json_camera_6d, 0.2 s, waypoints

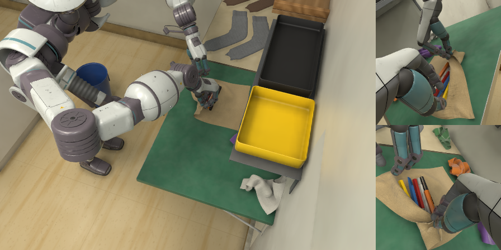R 70 -100 1346, -6 58 81, 92 -29 27, 0, tips 18 51 153, 30 61 154, 4 59 154. L 50 -244 1425, 13 68 72, -45 -60 66, 18, tips 21 -39 153, 30 -77 155, 6 -77 155. Base. Camera 1918, -1 -56 -83
{"right": {"position": [0.070, -0.100, 1.346], "rotation": [-0.394, -0.759, 0.518, 0.918, -0.290, 0.272], "gripper": 0.000, "thumb": [0.018, 0.051, 0.153], "index": [0.030, 0.061, 0.154], "middle": [0.004, 0.059, 0.154]}, "left": {"position": [0.050, -0.244, 1.425], "rotation": [-0.881, 0.415, -0.227, -0.453, -0.604, 0.656], "gripper": 0.018, "thumb": [0.021, -0.039, 0.153], "index": [0.030, -0.077, 0.155], "middle": [0.006, -0.077, 0.155]}, "base": [0.000, 0.000, 0.000]}

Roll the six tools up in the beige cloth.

{"right": {"position": [0.074, -0.099, 1.346], "rotation": [-0.394, -0.758, 0.519, 0.917, -0.288, 0.275], "gripper": 0.000, "thumb": [0.026, 0.088, 0.135], "index": [0.028, 0.037, 0.142], "middle": [0.007, 0.049, 0.147]}, "left": {"position": [0.040, -0.244, 1.426], "rotation": [-0.826, 0.489, -0.281, -0.536, -0.528, 0.658], "gripper": 0.024, "thumb": [0.021, -0.036, 0.153], "index": [0.030, -0.079, 0.155], "middle": [0.006, -0.080, 0.155]}, "base": [0.000, 0.000, 0.000]}
